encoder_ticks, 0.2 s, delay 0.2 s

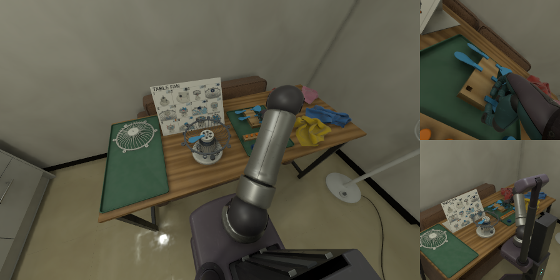R joints 41 55 -12 75 71 39 -96, 560 -405 26, 8 0 -100, 100 -5 8, 9, tips 18 30 106, 18 65 108, 6 43 74, -10 40 66, -21 40 60. Torso joints 628. Base. Camera 13 130 707, 59 -18 -79, -30 -95 0
2511,2672,1908,2906,2855,2489,955,9,18,30,106,18,65,108,6,43,74,-10,40,66,-21,40,60,628,0,0,2048

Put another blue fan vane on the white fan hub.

2511,2674,1909,2907,2857,2488,953,1,18,34,106,18,56,108,6,44,73,-10,41,65,-22,40,59,628,0,0,2048
